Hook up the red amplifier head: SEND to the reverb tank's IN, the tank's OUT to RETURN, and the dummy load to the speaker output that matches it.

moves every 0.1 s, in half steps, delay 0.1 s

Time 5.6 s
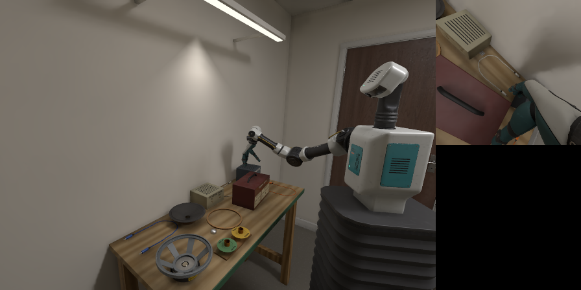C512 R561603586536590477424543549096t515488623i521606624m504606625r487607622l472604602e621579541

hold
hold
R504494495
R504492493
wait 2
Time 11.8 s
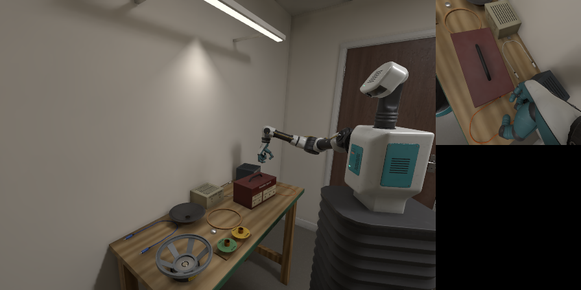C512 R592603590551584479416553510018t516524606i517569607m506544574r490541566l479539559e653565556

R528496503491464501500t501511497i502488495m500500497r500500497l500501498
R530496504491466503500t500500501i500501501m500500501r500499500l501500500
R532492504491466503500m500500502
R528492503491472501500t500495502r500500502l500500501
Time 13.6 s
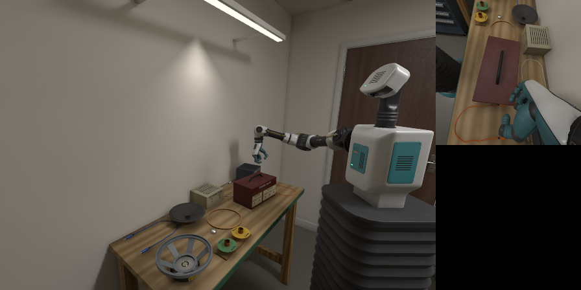C512 R580602589556583499423551461016t517525606i517569608m506544575r490540566l478539559e640562564

B479468582
B479467583
B479467584
B479467581
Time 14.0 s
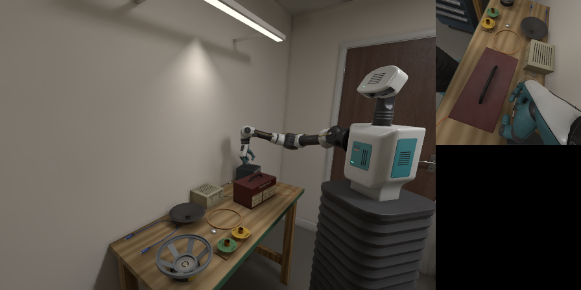C512 R556602581555583511434551445016t517525606i517569608m506544575r490540566l478539559e621562570

B480469578
B481472572
R504496495 B484475565
B485478556
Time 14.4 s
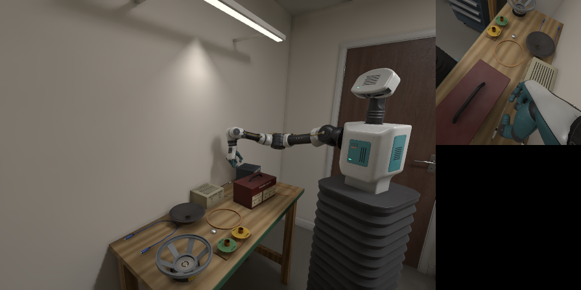C512 R535602568551583523448551431016t517525606i517569608m506544575r490540566l478539559e600562571

B488482546
B490486536
B494491524
B497496511
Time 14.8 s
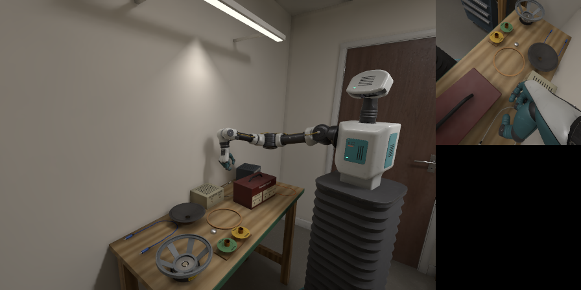C512 R524602557547583530458551425016t517525606i517569608m506544575r490540566l478539559e588561570

hold
hold
hold
hold
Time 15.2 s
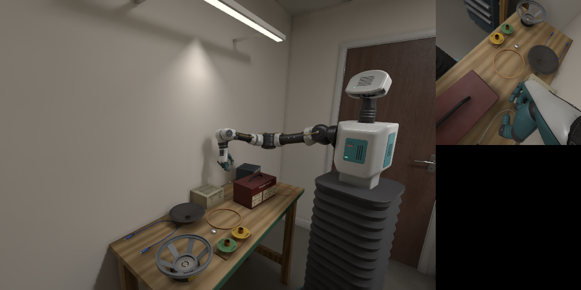C512 R523602554546583531459551424016t517525606i517569608m506544575r490540566l478539559e586561570

hold
R507514538504476501500
R510530573508452502500
R513540588508438502500
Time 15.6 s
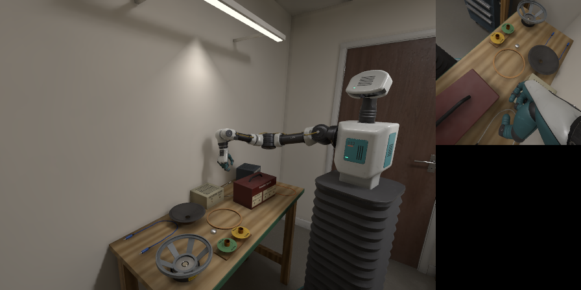C512 R523603557544583534463551423016t517525606i517569608m506544575r490540566l478539559e586561570

R513540582504436501500
R516542573503436499500
R518542562499436497500
R521542557496436494500
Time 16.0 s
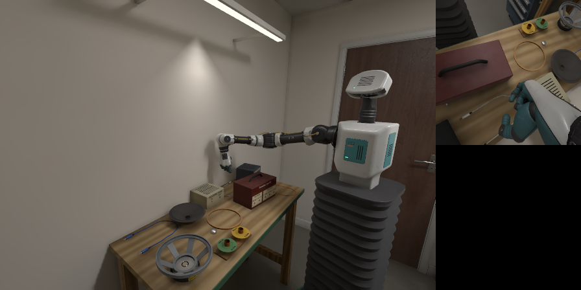C512 R524612575525582552499554416016t517525606i517569608m506544575r490540566l478539559e588561572

R525542552494438494500
R531544548490438491500
R536544543487440487500
R543544537485442482500
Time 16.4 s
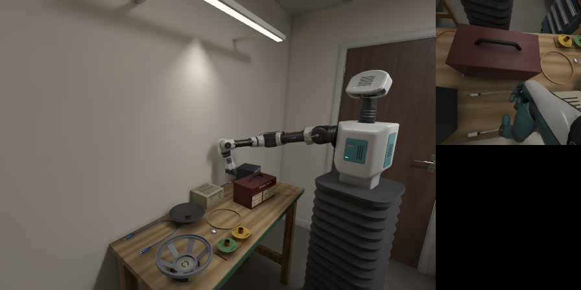C512 R527622587505583555538550422016t517525606i517569608m506544575r490540566l478539559e591560575

R550544533483442480500
R560544528480444477500
R568540524478448476500
R570536518479456474500
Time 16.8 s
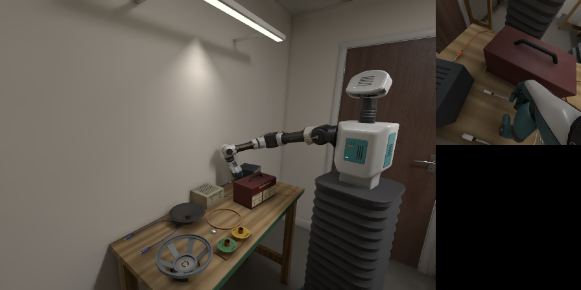C512 R536632593496589544572533439016t517525606i517569608m506544575r490540566l478539559e594561577

R570530512481464475500
R561524507484474478500
R549514503487480483500
R532506500493490489500
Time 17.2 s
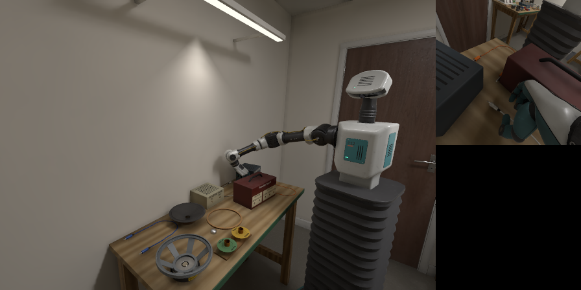C512 R549640596502595531590512458016t517525606i517569608m506544575r490540566l478539559e596560579

hold
R506496496500500500500
hold
R505494497
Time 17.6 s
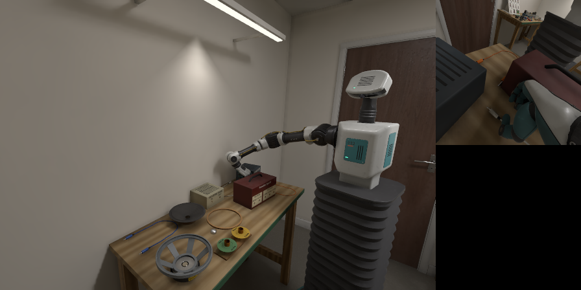C512 R552642596505596528592507461016t517525606i517569608m506544575r490540566l478539559e597560579

hold
hold
R506522508500490500500t500499500i500501500
R507548517500478500500
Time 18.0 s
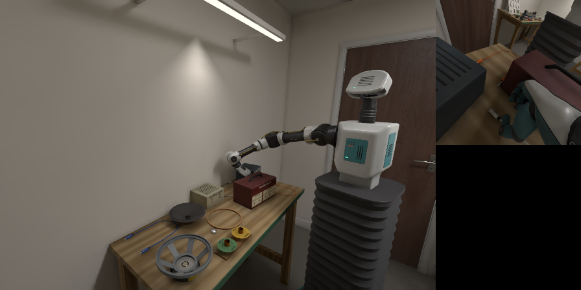C512 R552642596504596528592507461016t517525606i517569608m506544575r490540566l478539559e597560579

R508560515500476500500
R506548513502482501500
R506538508502490501500
R504528506
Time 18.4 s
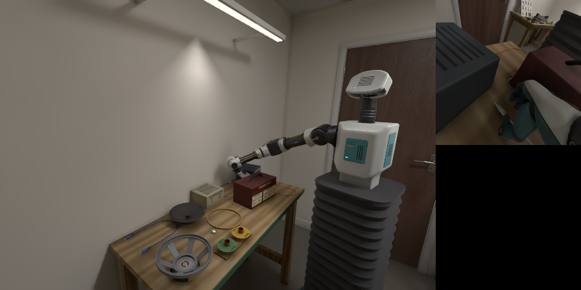C512 R553652600501596528596507474018t517524606i517570608m506544575r490540566l478539559e599574575

R503520505
R503516503
hold
hold
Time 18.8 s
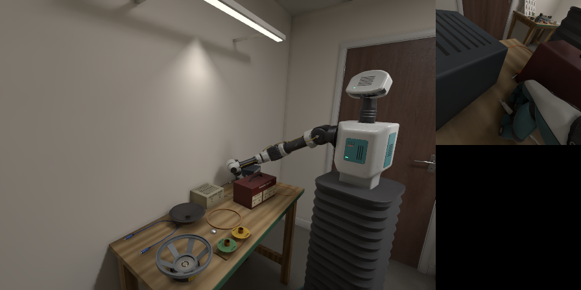C512 R553658602500596528597507476018t517524606i517570608m506544575r490540566l478539559e598581570

hold
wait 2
R503496497
R503498497
R506500496
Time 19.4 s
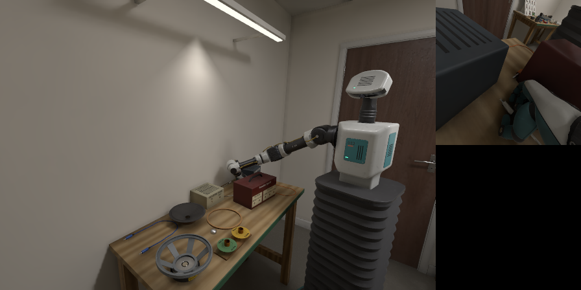C512 R553658602500596528597507476018t517524606i517570608m506544575r490540566l478539559e598582569

R506500496
hold
R503496497
hold
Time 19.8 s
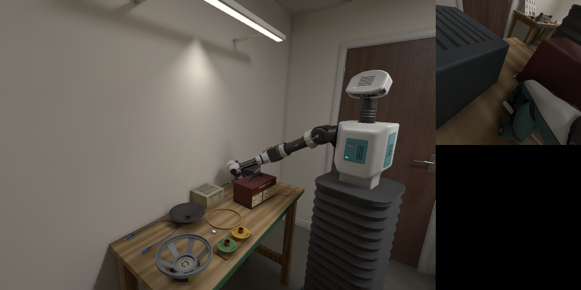C512 R553659602500596528597507476018t517524606i517570608m506544575r490540566l478539559e598583569

hold
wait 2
R504494495
hold
hold
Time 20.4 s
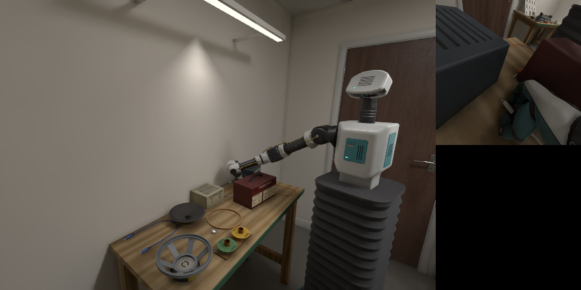C512 R553659602500596528597507476018t517524606i517570608m506544575r490540566l478539559e598583569

hold
R503498497
R503500497
R506500496
hold
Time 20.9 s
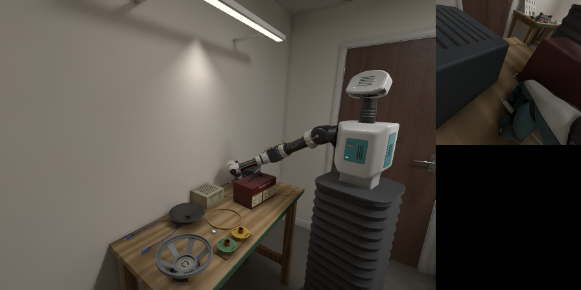C512 R553659602500596529597507476018t517524606i517570608m506544575r490540566l478539559e598583568

Ri499501500
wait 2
R504498493t500501500i500499501r500500499
R507496492t500504499i500497500m500500498r500500498l501500499
Rt500506498i500495499m500500497r500500497l501500497
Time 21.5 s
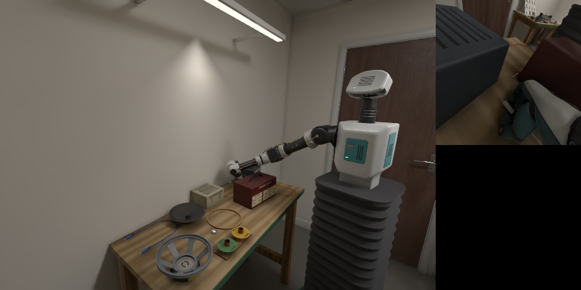C512 R553660602500596529597507476017t517524606i517569607m506544575r490540566l478539559e598583568

Rt501507498i501494498m500500497r500500497
Rt501506499m500500497r500500497l500500497
Ri500496499m500500497r500500497
Rt500499502i500498503m500500504r500500503l500499503
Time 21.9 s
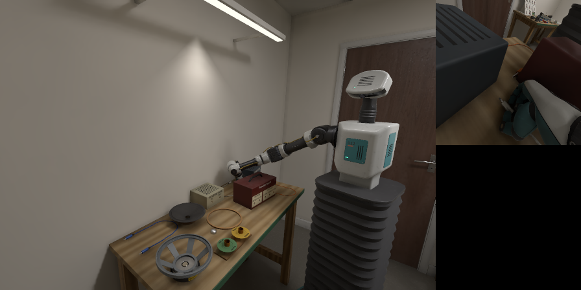C512 R553660601500596528597507476007t518532604i518562605m506544571r490540563l479540556e599583569

Rt500500502i500498503
Rt499502502i500497502m500500504
Rt499504501i500496501
Rt500501500i501495500r500500501
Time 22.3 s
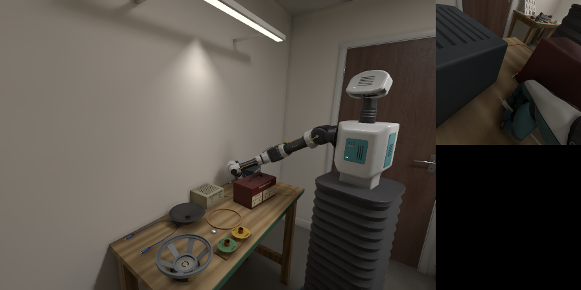C512 R553660601500596528597507476004t518533607i518560608m506543574r490540565l479539559e599583569

R503498497t500501499i500498499m500500499
Rt501504497i501497497m500500497r500501498l500501498
Rt501507496i501495497r500500497l501500497
Rt501505497i501496498m500500497r500500497l501501497
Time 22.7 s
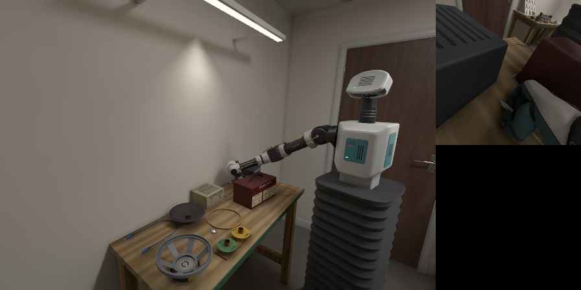C512 R553660601500596528597507476002t517534606i519558607m507543573r490540566l479539559e599583569

Rt501503499i500497499m500500497r500500497l501501497
Rt501502500i500498500m500500497r500500497
Rm500500497r500500497l500500498
Rt501503499m500500497l500500498
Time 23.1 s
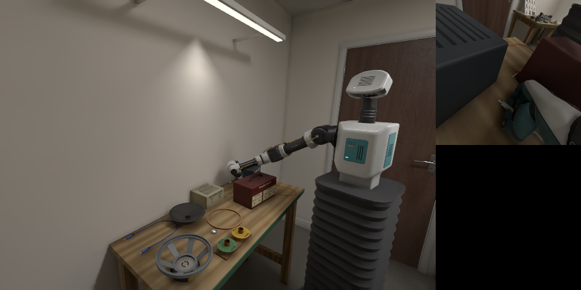C512 R553660601500596528597507476001t517534606i519557607m507543569r490540561l479540555e599583569

Rt501504498i501497498m500500497r500501498
Rt501505498i501496498m500500497r500501498l500501498
Rt501504499i500497499m500501498
Rt501502499i500498499r499501499
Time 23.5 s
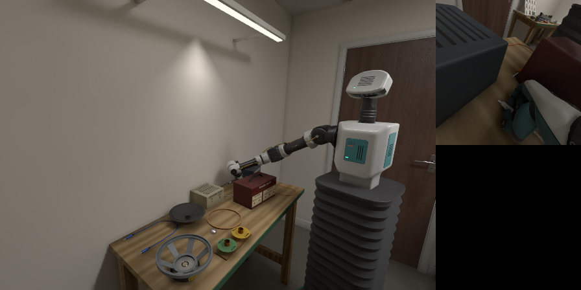C512 R553660601500596528597507476001t518535606i519557607m507543565r491541559l479540553e599583569

Rt501503499
Ri501497499r499501499
Rt500503499i500498500
Rm500500501r500501500l500500501
